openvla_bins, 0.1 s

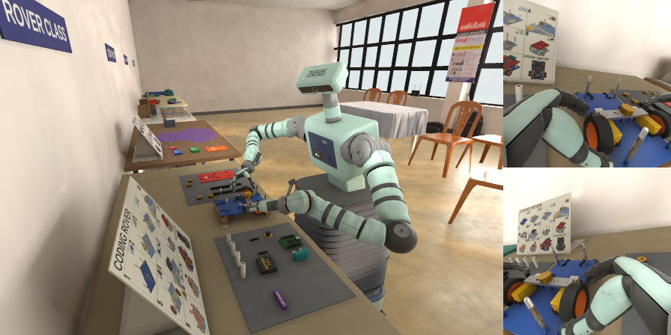R -32 91 1170, 29 77 -56, -94 13 -31, 72, tips 11 -3 104, 21 81 106, 5 81 105. L 29 149 1016, -30 21 93, 94 -11 32, 73, tips 11 4 104, 19 -81 105, 5 -82 105. Base. Camera 560, -1 -94 -35

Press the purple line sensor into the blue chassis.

128 123 127 128 128 128 219 128 128 128 128 128 128 128 127 127 128 124 126 128 128 128 221 128 128 128 129 130 128 128 130 128 128 128 128
